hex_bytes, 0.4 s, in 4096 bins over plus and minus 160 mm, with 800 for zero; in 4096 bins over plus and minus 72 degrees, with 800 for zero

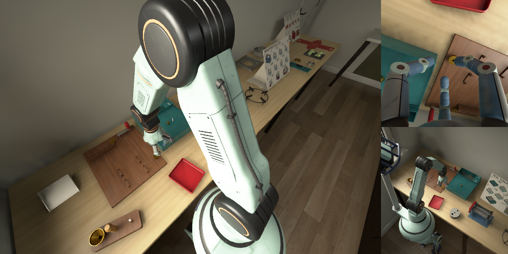R -156 605 368, 2 100 1, -82 2 -57, 43, tips 0 -30 146, 25 15 146, -26 15 146. Base. Camera 700, 0 77 63, 100 0 0

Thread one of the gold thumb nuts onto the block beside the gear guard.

8109359E07EF7FE811B14800800800800800800800800800800800800
